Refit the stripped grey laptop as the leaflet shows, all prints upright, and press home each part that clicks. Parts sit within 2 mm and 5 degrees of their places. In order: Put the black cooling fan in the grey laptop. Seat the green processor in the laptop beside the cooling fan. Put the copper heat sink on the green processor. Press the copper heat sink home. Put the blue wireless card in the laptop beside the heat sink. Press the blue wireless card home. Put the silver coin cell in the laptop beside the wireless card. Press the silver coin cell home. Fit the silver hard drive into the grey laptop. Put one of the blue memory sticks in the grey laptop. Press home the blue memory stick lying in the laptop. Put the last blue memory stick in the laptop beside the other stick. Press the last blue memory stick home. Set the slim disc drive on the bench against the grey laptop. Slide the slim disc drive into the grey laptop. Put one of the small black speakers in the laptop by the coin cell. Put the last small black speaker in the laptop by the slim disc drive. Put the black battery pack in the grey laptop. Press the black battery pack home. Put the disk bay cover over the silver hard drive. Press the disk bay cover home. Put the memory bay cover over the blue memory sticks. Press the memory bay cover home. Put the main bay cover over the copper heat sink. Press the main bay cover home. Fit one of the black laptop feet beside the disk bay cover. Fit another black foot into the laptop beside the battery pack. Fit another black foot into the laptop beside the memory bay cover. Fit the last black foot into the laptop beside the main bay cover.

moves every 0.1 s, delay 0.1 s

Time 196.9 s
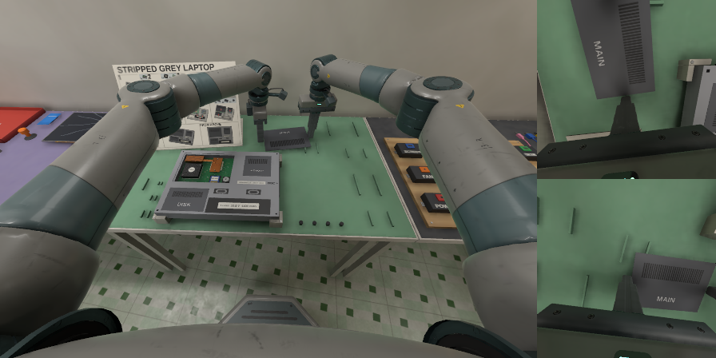C551 R543634417500600500400500491000e581554340 L491636411500600500511500401000e437558345

hold
R495499498500499501500
hold
hold
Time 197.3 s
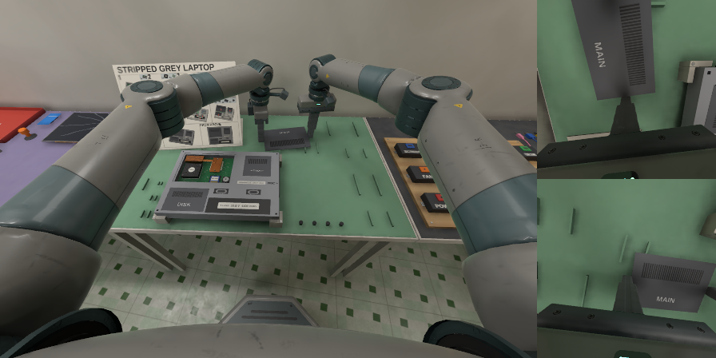C551 R543634417501600500400501490000e580554341 L491636412499600500511500401000e438558345

hold
R495486498 L504486498
R494472498 L503472497
R490457496500497501500 L499457491500497498500e489477501
R483453493500493501500 L494454481500493498500e475473500
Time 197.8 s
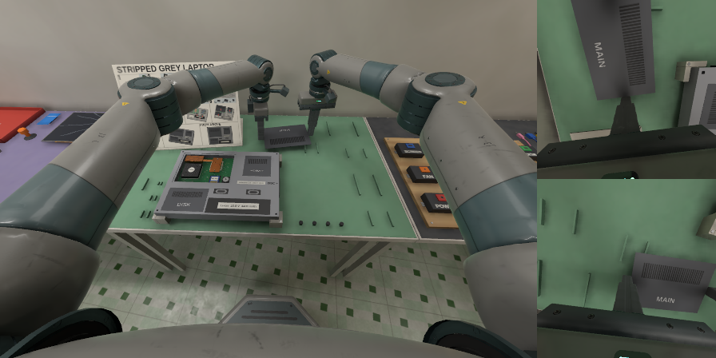C551 R542629416501600500400501490000e581552340 L491631411499600500511500401000e437556345

R472464490500485502500 L486463465500485499500
R461479488500477502500 L479478450500478499500
R452492486499472502500 L475489440499473499500
R446496484499470502500 L474494437499471499500
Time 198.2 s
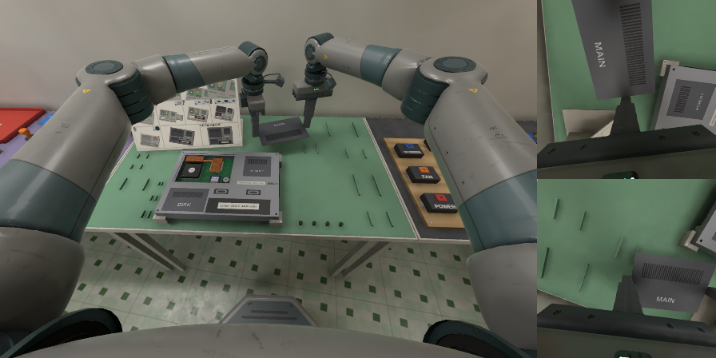C551 R535619414501600500404501473000e579546341 L485621400498600501529501404000e424549344

R443498481499469503500 L475496436499470499500e447497486
R441499479499469503500 L477496437499470499500e452497485
R440499478499469503500 L479496438499470499500e458496485
R438500477499469502500 L481496440499470499500
